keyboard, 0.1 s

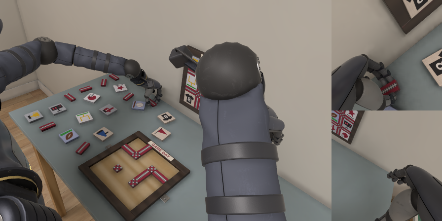R 153 343 335, 0 100 0, 78 0 62, 96, tips 15 -12 123, 21 106 124, 4 106 125, -13 107 122, -28 104 102. L -11 705 946, 0 100 0, -75 0 -66, 21, tips 15 -27 124, 24 -63 126, 6 -64 125, -10 -40 64, -21 -39 58. Camera 721, 4 62 78, 100 -7 0

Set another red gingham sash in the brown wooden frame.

L> x15 ring 0 0 -1
